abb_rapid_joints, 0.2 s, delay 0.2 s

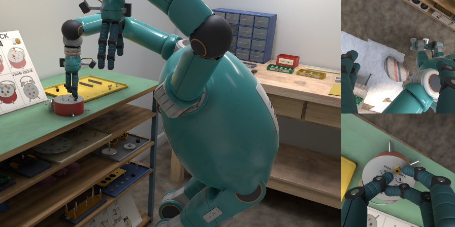R joints 133 49 -81 98 107 -89 -22, 491 -29 82, 1 0 -100, -16 99 0, 0, tips 0 -17 146, 12 15 146, -12 -13 125. L joints 78 145 -8 107 -31 115 -63, 248 362 327, 0 0 -100, 0 -100 0, 126, tips 0 75 145, 12 -74 147, -12 -74 147. Torso joints 328. Base. Camera 14 1334 559, 8 -93 -36, -99 -11 6
T_ROB_R: MoveAbsJ [133.5,49.4,-81.2,97.7,106.8,-89.4,-21.6], vmax, fine, tool0;
T_ROB_R: g_MoveTo 0.4;
T_ROB_R: Set_thumb [0.0,-16.8,145.9];
T_ROB_R: Set_index [11.5,14.8,146.1];
T_ROB_R: Set_middle [-11.5,-13.4,125.1];
T_ROB_L: MoveAbsJ [77.9,144.8,-7.8,107.1,-31.4,115.2,-63.5], vmax, fine, tool0;
T_ROB_L: g_MoveTo 126.1;
T_ROB_L: Set_thumb [0.0,75.1,145.4];
T_ROB_L: Set_index [11.5,-74.1,146.5];
T_ROB_L: Set_middle [-11.5,-74.1,146.5];
Set_torso [328.0];
Set_base [0.0,0.0,0.0];

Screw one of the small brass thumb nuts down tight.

T_ROB_R: MoveAbsJ [131.1,48.6,-77.5,98.1,105.0,-91.7,-72.2], vmax, fine, tool0;
T_ROB_R: g_MoveTo 0.0;
T_ROB_R: Set_thumb [0.0,-15.2,145.2];
T_ROB_R: Set_index [11.5,14.7,146.2];
T_ROB_R: Set_middle [-11.5,-13.7,125.5];
T_ROB_L: MoveAbsJ [78.0,144.8,-7.7,107.1,-31.4,115.3,-63.5], vmax, fine, tool0;
Set_base [-0.1,0.0,0.0];
